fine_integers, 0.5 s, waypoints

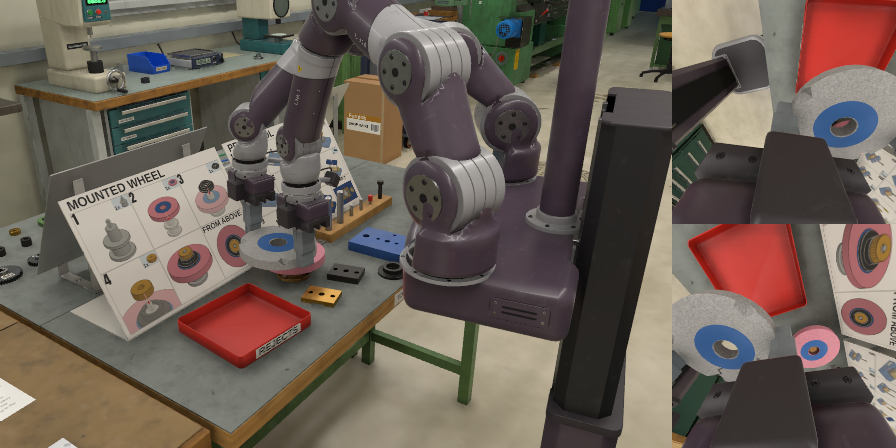R 515 -22 186, 2 0 -100, 91 -40 2, 0. L 364 42 182, -3 1 -100, 91 -40 -4, 0. Base. Camera -108 929 711, 38 -83 -42, -91 -42 0
51471,-2208,18635,26215,17094,232,0,36375,4227,18228,-26062,-16999,302,0,0,0,0

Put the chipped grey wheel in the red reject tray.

50847,-2175,18637,26378,17167,14,8,37091,3713,18611,-26306,-17080,33,0,-16,-45,-2
